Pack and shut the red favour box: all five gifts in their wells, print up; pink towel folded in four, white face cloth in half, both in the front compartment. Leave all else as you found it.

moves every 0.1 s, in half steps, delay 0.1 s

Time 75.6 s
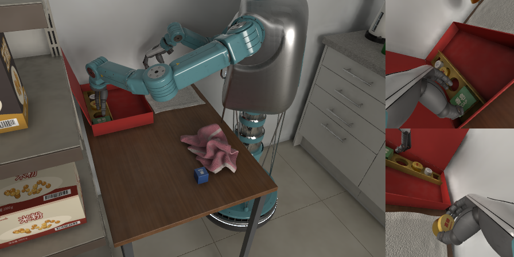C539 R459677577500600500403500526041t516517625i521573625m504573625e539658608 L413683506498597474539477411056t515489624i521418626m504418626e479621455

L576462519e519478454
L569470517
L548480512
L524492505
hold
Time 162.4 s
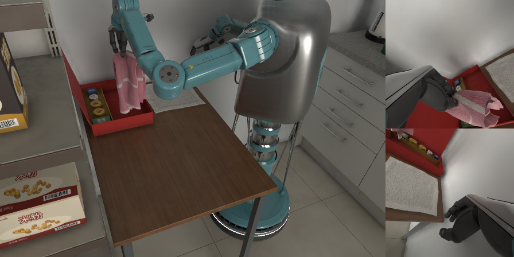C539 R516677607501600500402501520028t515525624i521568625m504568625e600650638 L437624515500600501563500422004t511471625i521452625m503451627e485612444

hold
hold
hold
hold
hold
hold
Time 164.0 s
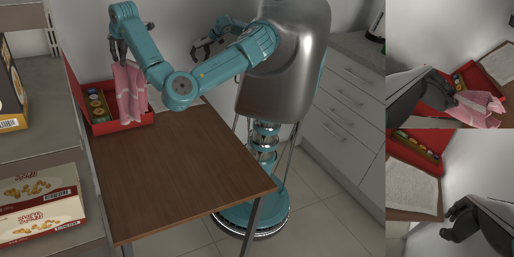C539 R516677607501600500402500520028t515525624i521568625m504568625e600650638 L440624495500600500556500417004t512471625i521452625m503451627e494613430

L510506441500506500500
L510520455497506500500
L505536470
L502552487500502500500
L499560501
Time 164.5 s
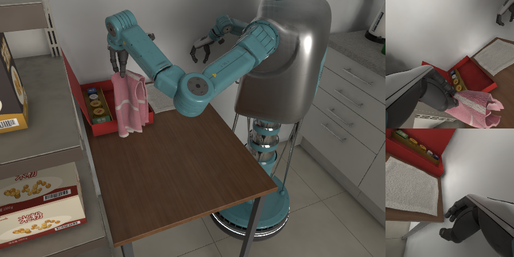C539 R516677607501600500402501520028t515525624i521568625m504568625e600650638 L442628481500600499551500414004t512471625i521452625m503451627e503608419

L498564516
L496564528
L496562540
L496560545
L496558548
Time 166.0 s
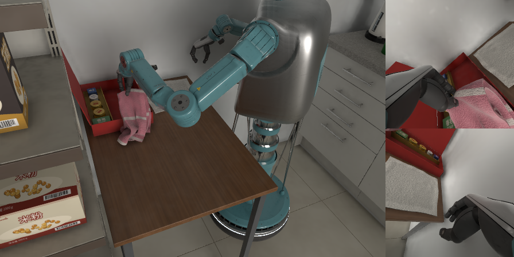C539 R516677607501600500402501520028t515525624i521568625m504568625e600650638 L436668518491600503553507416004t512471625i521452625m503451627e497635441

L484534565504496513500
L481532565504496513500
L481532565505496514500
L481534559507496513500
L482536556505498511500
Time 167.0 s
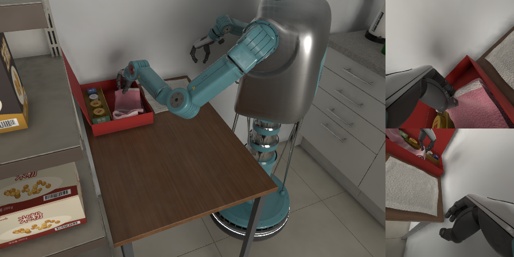C539 R516677607501600500402501520028t515525624i521568625m504568625e600650638 L426686549471595510555525420004t512470625i521452625m503450627e496648469

L479530548505500509500
L479526545506500506500
L479526542506500506500
L482520536506498506500
L487516527
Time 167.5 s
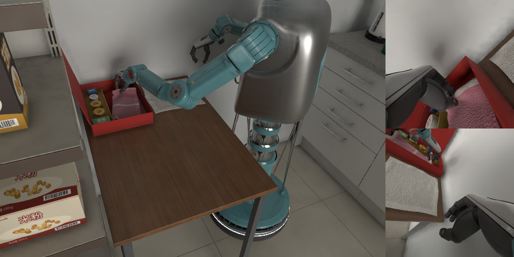C539 R516677607501600500402501520028t515525624i521568625m504568625e600650638 L419694562465593514553532421004t512470625i521452625m503450627e496648483

L493508515503500500500
L497504506503500500500
hold
hold
hold
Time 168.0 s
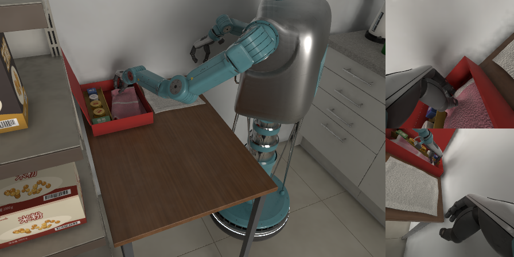C539 R516677607501600500402500520028t515525624i521568625m504568625e600650638 L418696566464592516553534422004t511470625i521452625m503450628e496647488

hold
L499500501e492494494
Le482484487
Le475474482
Le475470485
Le476468489
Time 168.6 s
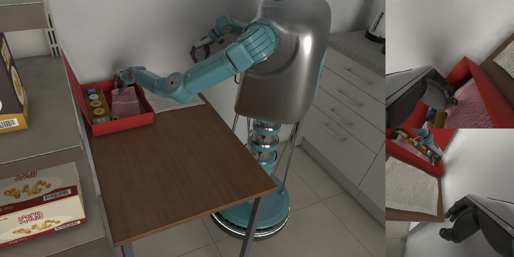C539 R516677607501600500402500520028t515525624i521568625m504568625e600650638 L417696566464592515553534422004t511470625i521452625m503450628e492644486

Le478468491
L500502500e478468494
Le480470497
Le483470500
Le484470501
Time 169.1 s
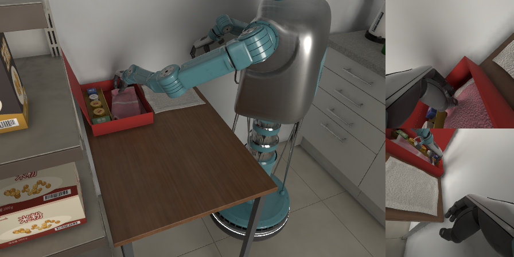C539 R516677607501600500402501520028t515525624i521568625m504568625e600650638 L418696566464592516553534422004t511470625i521452625m503450628e487636484

Le484472504
Le487474507
hold
Le496490504
hold
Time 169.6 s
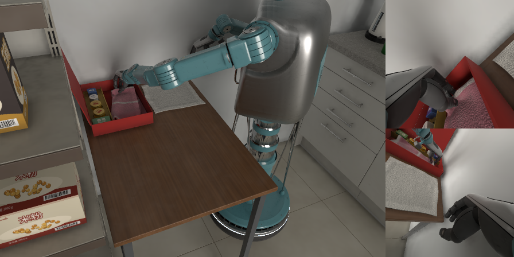C539 R516677607500600500402500520028t515525624i521568625m504568625e600650638 L418696566464592516553534422004t511470625i521452625m503450628e483629485

hold
hold
R472502491500492500500t500497500i500503500m500503500
R443504480500482500500t500492500i500509500m500508500
R416506472500474500500t500487500i500513500m500512500
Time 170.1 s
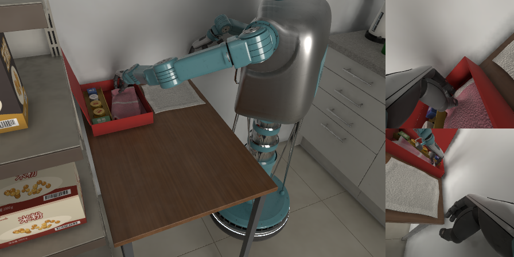C539 R512677606501600500401501516030t515524624i521569625m504570625e598651637 L418696566464592515553534422004t511470625i521452625m503450628e483628485

R405506469500468500500m500510500
R398508468499466501500
R396510466500468503500
R401520465500474503500
R407532469500480503500
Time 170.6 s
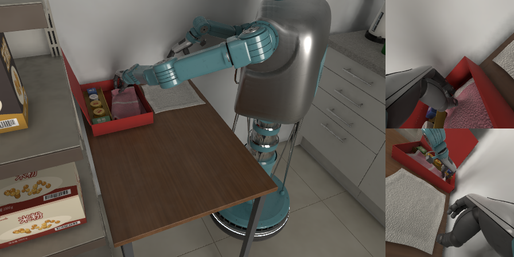C539 R486680598501600500401501488054t515512624i521581625m504581625e576649631 L418696566464592515553534422004t511470625i521452625m503450628e483628485

R424540475
R444538482500496500500
R468526489
hold
hold
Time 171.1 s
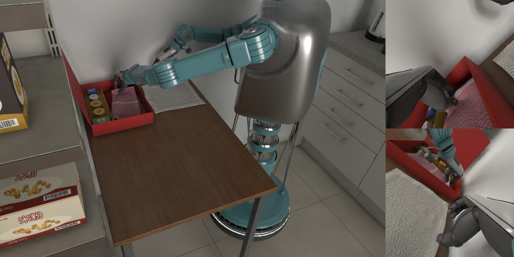C539 R471688592501600500402501481054t515512624i521581625m504581625e563647621 L418696566464592516553534422004t511470625i521452625m503450628e483628485

hold
R501500501500500503500 Lt505479493i498511495m501507495
Lt504494498i500492502m501490500
R500500500499500501500 Lt504512500i501475502m501476499
R500502500 L500498500t504518500i501470501m501473498
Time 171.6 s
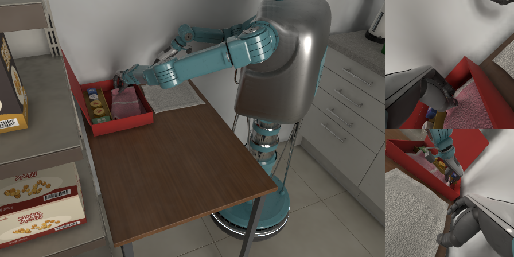C539 R472688592499600500402499481054t515512624i521581625m504581625e563648621 L418696566464592516553534422008t511469624i520447626m503445627e483629485

L500484497t504521500i500475498m501477498
L502466493t502517499m500488499
L503452489t502512499
L507444485t500502500i500499500m500499500
L513446473499496496500t499497501
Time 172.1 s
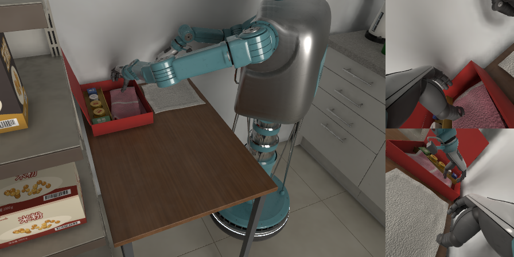C539 R472688592499600500402499481054t515512624i521581625m504581625e563648621 L418688564464592516553534423059t516493624i521418625m504418625e481625481

L521454461497492489500t499495501
L531466443495486480500e490452443
L539476427494482476500e495452436
L543480421492480471500
L545484416492478471500
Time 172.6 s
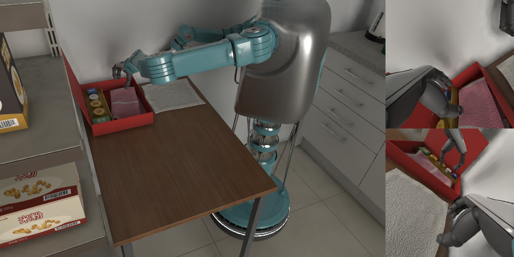C539 R472688592499600500402499481054t515512624i521581625m504581625e563648621 L426679550476597509565523428055t515488625i521419626m504418625e478614466

L546484421492478471500
L547486428494476473500
L550490448493474479500
L555496468496470484500
L560502493497466491500e500502500
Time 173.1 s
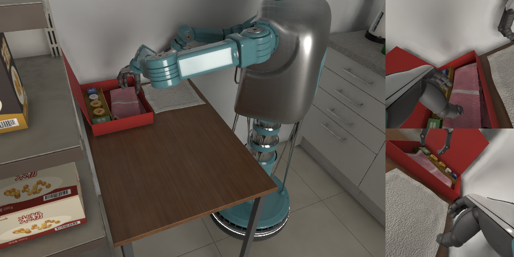C539 R472688592499600500402499481054t515512624i521581625m504581625e563648621 L440675532497600501583503444054t515488625i521419626m504418625e481607451

L562506510499464496500e494508520
L563508520499464499500e491514534
L563508523500464500500
L565508522500464500500
L563508520500464500500
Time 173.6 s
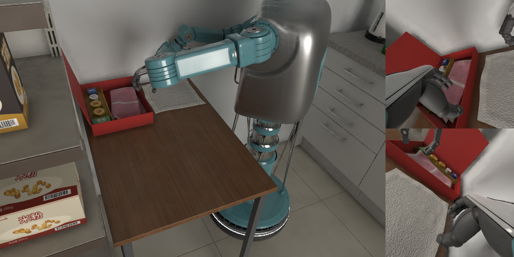C539 R472688592499600500402499481054t515512624i521581625m504581625e563648621 L457677535499600501596501474054t515488625i521419626m504418625e480610455

L563508520500464500500
L563508520499464499500
L564510522499464499500e500528569
L564514522500466500500e504530571
L566524520499474501500
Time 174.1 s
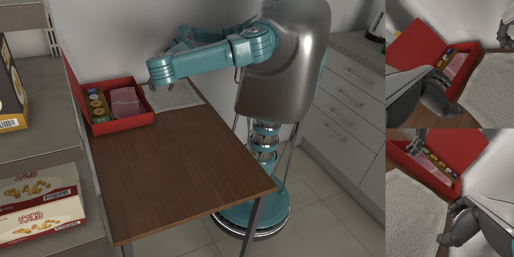C539 R472688592499600500402499481054t515512624i521581625m504581625e563648621 L474679541499600500600501506054t515488625i521419626m504418625e479618471

L566534520499480499500
R500498500 L560538520
L551538516500496500500
L529524508
hold
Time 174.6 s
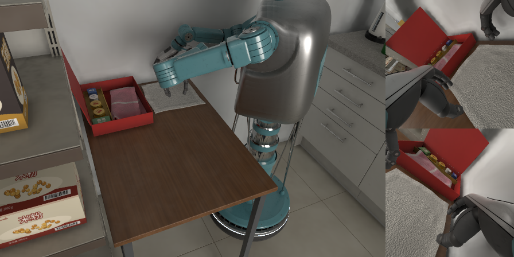C539 R472688592499600500402499481054t515512624i521581625m504581625e563648621 L489688546499600500598501519054t515488625i521419626m504418625e483628485

hold
hold
hold
R499524499 L497524500
R499546499 L497546500e506514500
R497558497501500499500 L499558499e510518502
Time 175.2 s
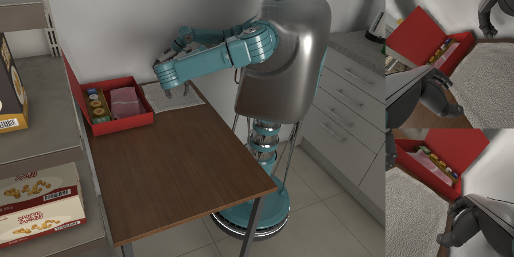C539 R472691592500600500402499481054t515512624i521581625m504581625e564648621 L489691546499600500598501519054t515488625i521419626m504418625e484630486

R497554500 L499554499e511520500
R499546499 L499546499e510518499
R501534499 L500532500
R500516500 L500516500
hold
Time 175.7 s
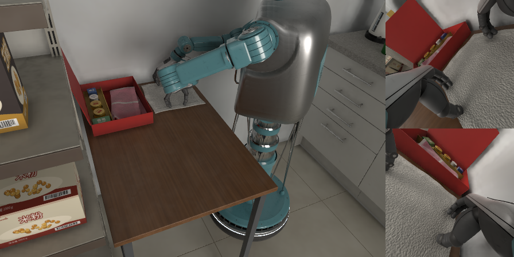C539 R471702592500600500402500481054t515512624i521581625m504581625e564651617 L488702546499600500598501519054t515488625i521419626m504419625e486634486

Rt500501501 L500508500500500497500
Lt500499500
hold
Rt500505500i500495500m500496500 Lt500496500i500505500m500505500
Lt500495500
hold
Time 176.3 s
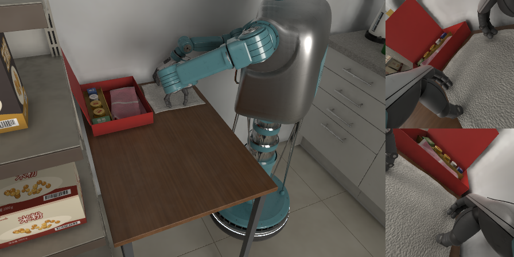C539 R471702592499600500402499481052t515513625i521579625m504580625e564651617 L488702546500600500598500519053t515488625i521420626m504420625e486634486

Rt500505500i500495501m500496501 Li500505500m500505500
Rm500496501 Lt501496500i500505500m500505500
Rt500505500i500495500m500496500 L501506499t501495500i500505500
Rt500505500i500493500m500495500 Li500506500m500505500
Rt500505500i500493500m500495500 Lt501495500i501506500
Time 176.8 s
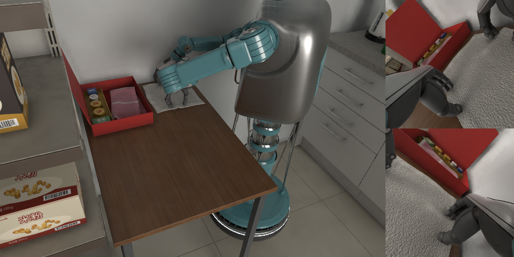C539 R471702592499600500402499481042t515517625i521574626m504574625e564651617 L489702546500600500598500519043t515485625i521426626m504426625e486634486

Rt500505500i500494500m500495500 Lt500495500i500506500m500504501
Rt500505500i500492499m500495500 Lt500495500i500506500m500504501
Rt500506499i500492499m500495500 Lt500494500i500506500m500505500
R501508501m500495500 Lt500494500i500507500m500506500
Rt500506500i500495500m500496500 Lt500494500i500507500m500506500
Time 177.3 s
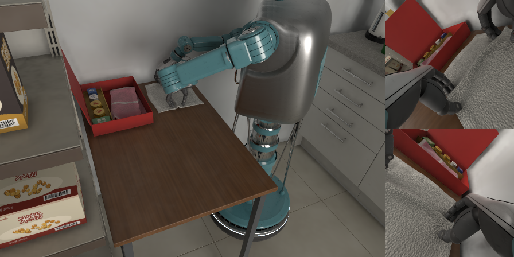C539 R471702592499600500402499481029t515522624i521563625m504567625e564651617 L489702546500600500598500519032t515480625i521434626m504432625e486634486

Ri500495500m500496500 Lt500493499i500507499m500505500
Rt500504500i500495500m500496500 Lt500493499i500507499m500505500
Rt500506500i500494500m500496501 Lt500493500i500507500m500505500
Rt500507500i500494500m500496501 Li500505500m500505500
Ri500494500m500496501 Lt500494500i500506500m500505500
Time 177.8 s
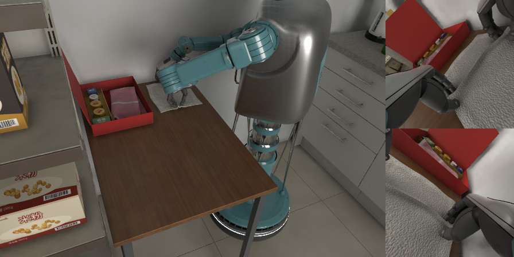C539 R471702592499600500402499481018t515526625i521557626m504560625e564651617 L489702546500600500598500519017t515473625i521443626m504440625e486634486

Rt501507500i500493500m500495500 Lt500492499i500507499m500505500
Rt501508500i500492499m500494500 Lt500492499i500507499m500505500
Rt501508499i500492498m500494499 Lt500493500i500507499m500505500
Rt501503499m500494500 Lt500496500m500505500
Ri499497499m500494500 Lt500498500m500505500
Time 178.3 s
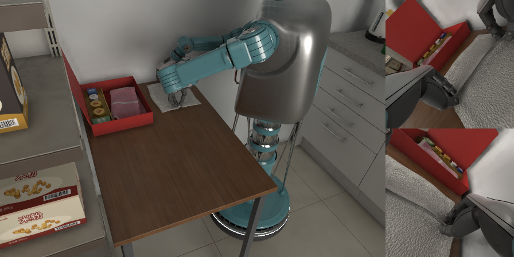C539 R471702592499600500402499481007t514531626i522551626m504553626e564651617 L489702546500600500598500519005t515469625i521450626m504447626e486634486

Rm500494499 Li500501500m500506500
Rt501509498i499495498m500499499 L501508499t500490498i499503499m500502499
Rt502517496i499490497m500498498 Lt501482495i499508497m500503497
Rt503524493i498486494m501495497 Lt502475492i498513494m501505496
Rt503525492i498486494m501494497 Lt502475491i498515494m501507496
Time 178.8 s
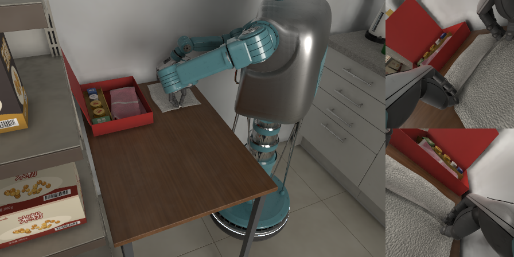C539 R471702592499600500402499481005t514530625i521549625m504551626e564651617 L489702546500600500598500519002t515467625i521450626m504450625e486634486

hold
hold
Rt503524492 Lt503476491
Ri498486493m500493496
hold
hold
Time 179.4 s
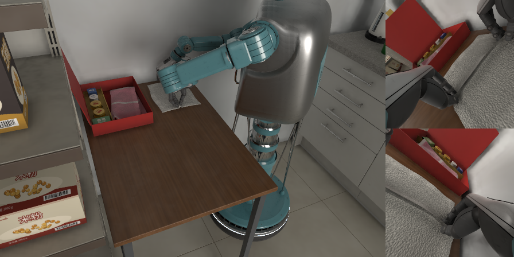C539 R471702592500600500402500481004t515531625i521549625m505551626e564651617 L489702546500600501598500519001t515466625i520451625m505450625e486634486

Rt503524492
Ri499484493
R501500501 L500500497
R499482501 L499480496
R496458501 L499456496
R494434500 L497434497499500501500
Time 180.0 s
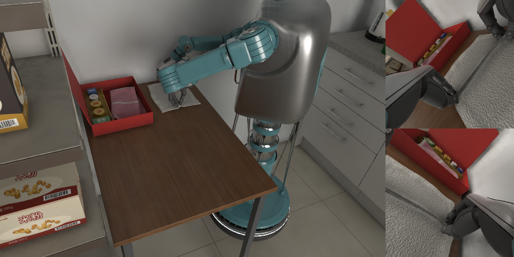C539 R471701592500600500402500481003t514532625i520550625m504551625e564651618 L489700546500600500598500519001t514466625i520451625m505450625e486634485

R497428500 L496430496e482462501
R497438500499500499500 L496438496e479452506
R496454501 L497454497e483456508
R499476501 L500476497
R500492500
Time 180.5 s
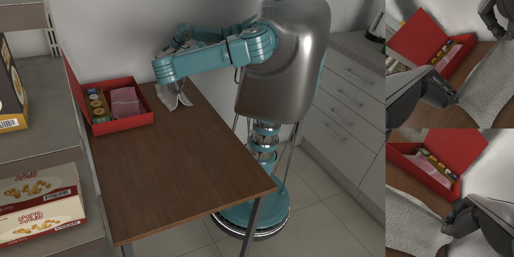C539 R470685592500600500402500481003t514532625i520550625m504551625e561647620 L488685545500600500598500519001t515466625i520451625m505450625e481624485

hold
hold
hold
R490476498 L492476497e490468501
R480450494 L480450494e480432499
R472426491 L472428491500498500500e476404495
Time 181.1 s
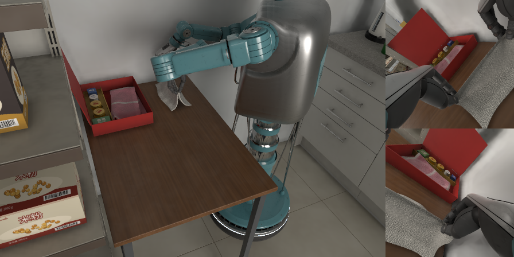C539 R469682591500600499402500481003t514532625i520550625m504551625e560646621 L487682544500600500598500519001t515466625i520451625m505450625e480621486

R469418488 L469420488e480390491
R471422489 L472424488e488404484
R478438491501500501500 L479438490e495438480
R487466495 L489464494e498472486
R496488498 L496488498
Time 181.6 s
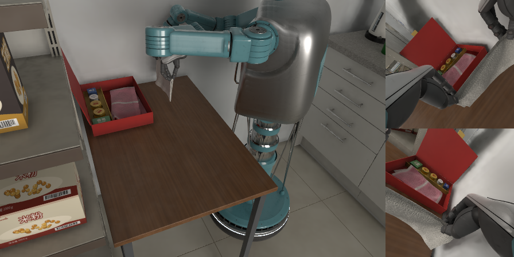C539 R462663589500600500402500481003t514532625i520550625m504551625e551636619 L480663542500600500598500519001t515466625i520451625m505450625e476598482

hold
hold
hold
hold
hold
